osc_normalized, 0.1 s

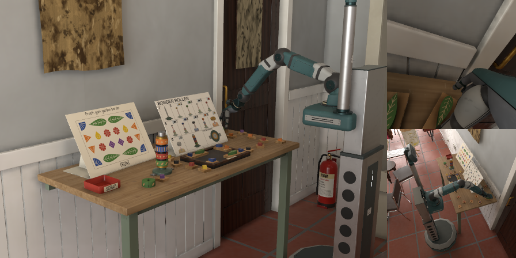R 782 -26 42, 16 30 -94, 88 -48 0, 68, tips 15 -9 124, 15 103 125, 6 44 75. Base. Camera -946 2253 674, 64 -74 -23, -76 -65 0

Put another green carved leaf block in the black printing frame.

[0.000, 0.000, -0.013, 0.000, 0.000, 0.000, -0.40, 0.000, 0.000, 0.000, 0.000, 0.000, 0.000, 0.000, 0.000, 0.000, 0.000, 0.000, 0.000]
